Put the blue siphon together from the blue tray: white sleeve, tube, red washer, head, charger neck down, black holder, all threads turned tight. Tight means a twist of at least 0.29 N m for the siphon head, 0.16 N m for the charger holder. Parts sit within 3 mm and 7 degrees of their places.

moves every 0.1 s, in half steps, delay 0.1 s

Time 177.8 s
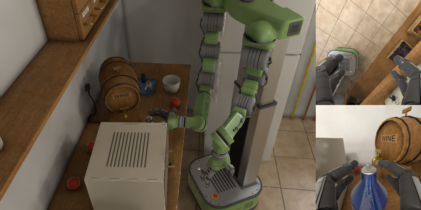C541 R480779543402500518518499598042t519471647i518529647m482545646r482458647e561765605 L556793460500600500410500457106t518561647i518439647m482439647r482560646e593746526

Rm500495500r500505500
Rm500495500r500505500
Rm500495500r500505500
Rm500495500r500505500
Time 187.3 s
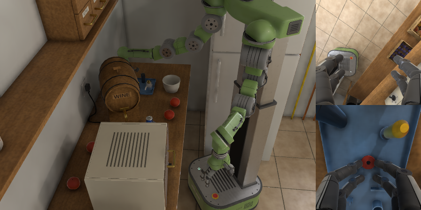C541 R437821677501600500493500400024t519481647i518520646m482516647r482484647e509741655 L556793460500600500410500457106t518561647i518439647m482439647r482560646e593746526

Rm500495500r500505500
Rm500495500r500506500
Rm500495500r500506500
Rm500495500r500506500
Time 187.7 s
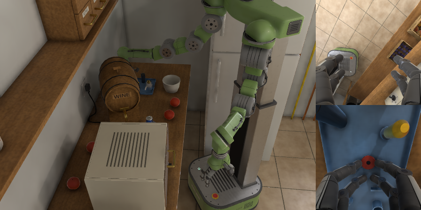C541 R437821677501600500493500400025t519480647i518521647m482510647r482490647e509741655 L556793460500600500410500457106t518561647i518439647m482439647r482560646e593746526

Rt500503499i500496499m500496498r500504498
Rt500507498i500491497m500492496r500508495
Rt500506498
R503482499t500506498i500492497m500491496r500509496
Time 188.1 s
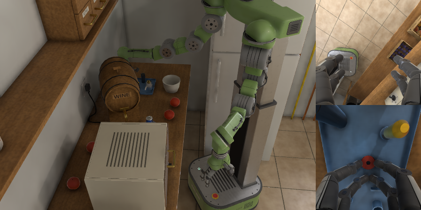C541 R437821677501600500493500400020t519483646i518518646m482507646r482494646e509741655 L556793460500600500410500457106t518561647i518439647m482439647r482560646e593746526

R503452499i500491498m500490496r500510496
R502428501t500506498i500490497m500489495r500511495
R503422499t500507497i500489496m500488494r500513494
R503440499t500508497i500488495m500487493r500514493
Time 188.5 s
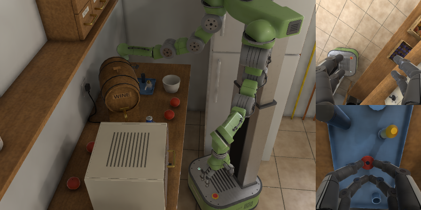C541 R437813677500600500493500400017t519484646i518516646m482506646r482495646e510740654 L556793460500600500410500457106t518561647i518439647m482439647r482560646e593746526

R503470499t500509497i500486495m500486493r500515493
Rt500510496i500485494m500485492r500516492
Rt500511496i500484493m500483492r500517491
Rt500512495i500483493m500482491r500518490
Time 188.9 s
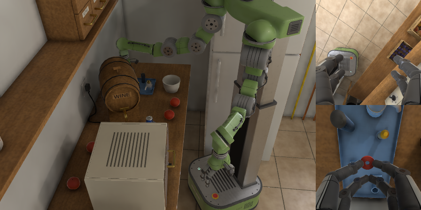C541 R437805677500600500493500400017t519483646i518516646m482506646r482495646e511738654 L556793460500600500410500457106t518561647i518439647m482439647r482560646e593746526

R503498499t500513495i500482492m500481490r500520490
Rt500514494i500480491m500480489r500521488
Rt500515493i500479490m500479488r500522487
hold
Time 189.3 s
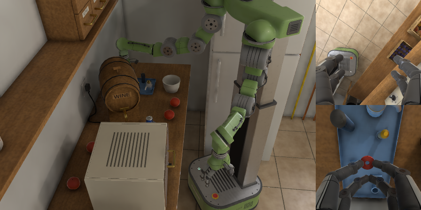C541 R437805677501600500493500400017t519483646i518516646m482506646r482495646e511738654 L556793460500600500410500457106t518561647i518439647m482439647r482560646e593746526

R503498499
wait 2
R512462496
R524426492
R542418486
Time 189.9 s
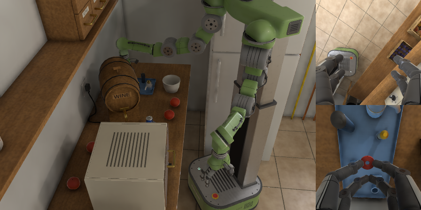C541 R438803677501600500493500400017t519484646i518516646m482506646r482495646e512738654 L556793460500600500410500457106t518561647i518439647m482439647r482560646e593746526

R553436484
R541462488
hold
R503498499
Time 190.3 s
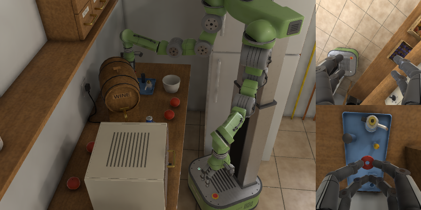C541 R446790674500600501493500400017t519484646i518516646m482506646r482495646e519738652 L556793460500600500410500457106t518561647i518439647m482439647r482560646e593746526

hold
hold
hold
B496502497
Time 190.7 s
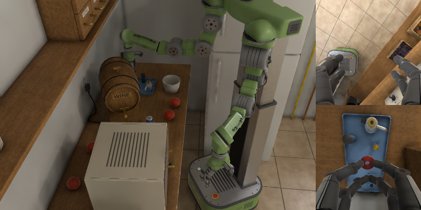C541 R446790674501600500493500400017t519484646i518516646m482506646r482495646e519737652 L555793460500600500410500457106t518561647i518439647m482439647r482560646e593746526

B486506490
B476511482
B472513479
B480510485
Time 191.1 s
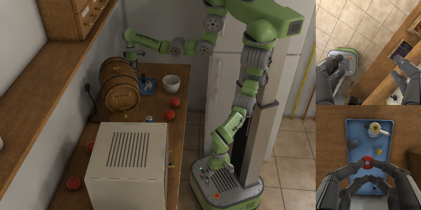C541 R452791678501600500490500400017t519484646i518516646m482506646r482495646e526737653 L556793461501600500409500460106t518561647i518439647m482439647r482560646e597746526

hold
hold
hold
hold
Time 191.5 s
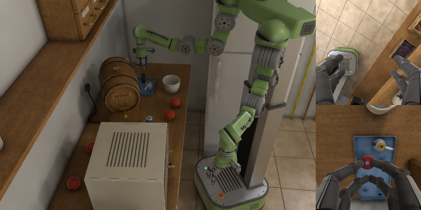C541 R464788681500600500488500401017t519484646i518516646m482506646r482495646e533737655 L562792462499600500408499462106t518561647i518439647m482439647r482560646e600746525

hold
hold
hold
hold
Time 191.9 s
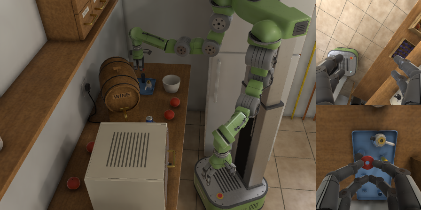C541 R460790681501600500488500401017t519484646i518516646m482506646r482495646e533737655 L558793462500600500407500462106t518561647i518439647m482439647r482560646e600746526

hold
hold
R509492464500490500500
R529478427501480503500 L502500501
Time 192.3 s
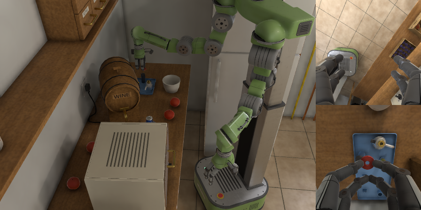C541 R462790681501600500488500401017t519484646i518516646m482506646r482495646e533737655 L560793462500600500408500462106t518561647i518439647m482439647r482560646e600746525

R545470404503472504500
R549468397501470503500
R546468393502470501500
R542470393502470501500
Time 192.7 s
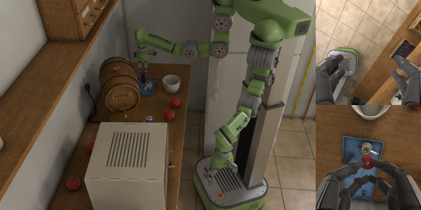C541 R468785663498600501505502400017t519484646i518516646m482506646r482495646e543739646 L560793462500600500408500462106t518561647i518439647m482439647r482560646e600746526

R536472394500472500500
R535474396500472500500
R533472395500472500500
R534470393500472500500
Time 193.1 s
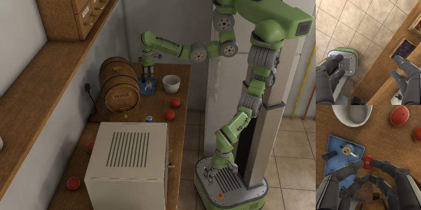C541 R476779641496600503525504403017t519484646i518516646m482506646r482495646e552739638 L560793462500600500408500462106t518561647i518439647m482439647r482560646e600746526

R531470391500474500500
R529470390501474498500e508486470
R526470391501474498500e500490468
R525470390500474500500e495488468
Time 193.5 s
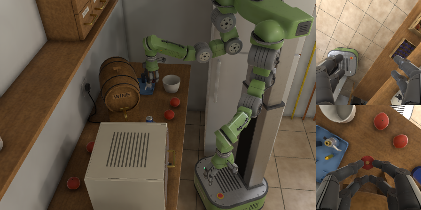C541 R482773619496600504543505410017t519484646i518516646m482506646r482495646e556736632 L560793462500600500408500462106t518561647i518439647m482439647r482560646e600746526

R526470391500476500500e493484464
R525470393500476500500e492478461 Le500500500
R523472394500474500500
R517476391500472500500
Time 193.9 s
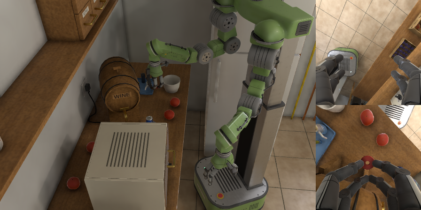C541 R487767596495600504558506419017t519484646i518516646m482506646r482495646e555732625 L560793462500600500407500462106t518561647i518439647m482439647r482560646e600746526

R507484389501470498500
R493492389499468497500
R478500392497466496500e453476437 Le498502499
R470506394496464495500e446474433
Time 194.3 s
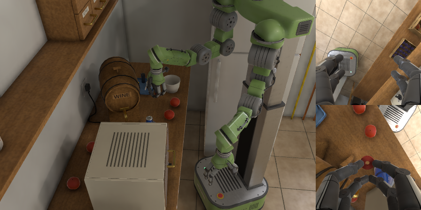C541 R488764573495600504574507433017t519484646i518516646m482506646r482495646e549728613 L560793461500600500408500462106t518561647i518439647m482439647r482560646e600746526

R464508395496462495500e447474431
R463510397496462495500
R466508405495466497500
R470506422495472497500
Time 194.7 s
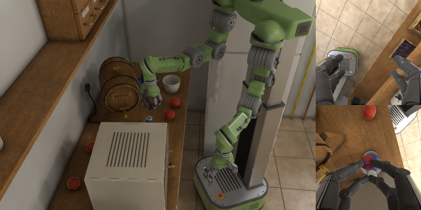C541 R481766550499600503589502455017t519484646i518516646m482506646r482495646e538721599 L560793461500600500407500462106t518561647i518439647m482439647r482560646e600747526

R483504456496484500500 L503498504
R493500487
R500500504
hold
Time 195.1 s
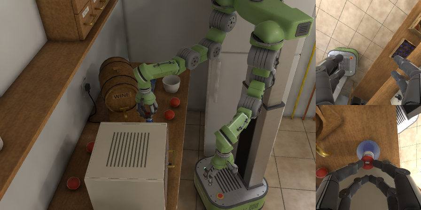C541 R477767538501600501594500467017t519484646i518516646m482506646r482495646e533718591 L560793461500600500408500462106t518561647i518439647m482439647r482560646e600747526

hold
hold
R500502504
R499502506
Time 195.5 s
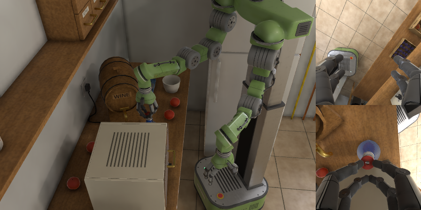C541 R477767539500600500594500467017t519484646i518516646m482506646r482495646e533718591 L560793462500600500408500462106t518561647i518439647m482439647r482560646e600747526

hold
hold
hold
R507504504
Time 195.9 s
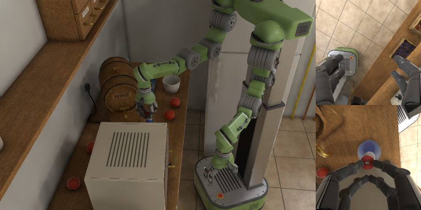C541 R477767539500600500594500467017t519484646i518516646m482506646r482495646e533719591 L560793461500600500408500462106t518561647i518439647m482439647r482560646e600747526

R513510505
hold
R504502505
hold
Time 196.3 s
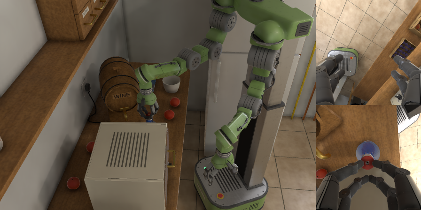C541 R478769540500600500594500467017t519484646i518516646m482506646r482495646e534720592 L560793461500600500408500462106t518561647i518439647m482439647r482560646e600747526

hold
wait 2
R503498502
R505496503
hold
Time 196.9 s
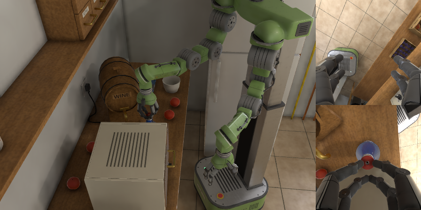C541 R478769540500600500594500467017t519484646i518516646m482506646r482495646e534720592 L560793461500600500408500462106t518561647i518439647m482439647r482560646e600747526

hold
hold
R499502502
R497506501
R499508502
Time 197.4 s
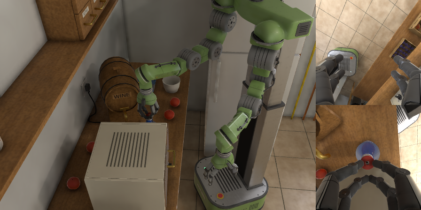C541 R478769540500600500594500467017t519484646i518516646m482506646r482495646e534720592 L560793461500600500408500462106t518561647i518439647m482439647r482560646e600747526

R501510503
R503512504
R503512504
R503508504
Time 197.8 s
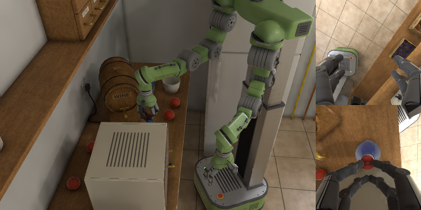C541 R478772540500600500594500467017t519484646i518516646m482506646r482495646e534721592 L560793461500600500408500462106t518561647i518439647m482439647r482560646e600747526

hold
R502498501
hold
R501498503500498500500 L497492505499498502500
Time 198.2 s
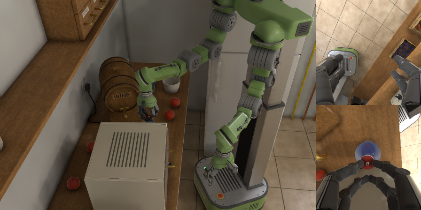C541 R478772539500600500594500467017t519484646i518516646m482506646r482495646e534722592 L560793461500600500408500462106t518561647i518439647m482439647r482560646e600747526

R503498504500496500500t500508496i500487494m500489493r500511493 L481466517499488506500
R503498504500496500500t500495500i500502499m500509500r500490500 L463434530496478511500
R503498504500500500500t499487501i500513501m500523501r500476501 L450412536495472518500
Rt499486501i500517501m500524502r500475502 L445406541494470519500
